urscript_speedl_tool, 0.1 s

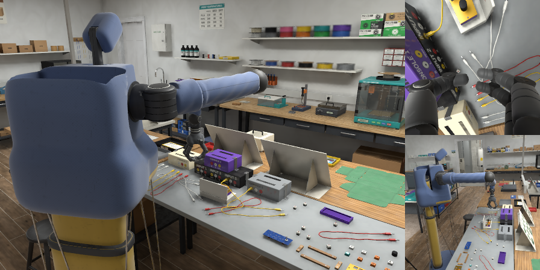R -50 727 1821, 0 100 0, -92 0 -39, 14, tips 0 -19 158, 15 18 160, -15 17 160. Base. Camera 890, 0 30 95, 100 1 0

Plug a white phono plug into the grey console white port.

speedl(in_tool([0.018, 0.195, 0.167, -0.02, 0.01, 0.19]), a=5)
rq_move(232)
set_thumb([0.000, 0.000, 0.000])
set_index([0.000, 0.000, 0.000])
set_middle([0.000, 0.000, 0.000])
set_base([0.000, 0.000, 0.00])
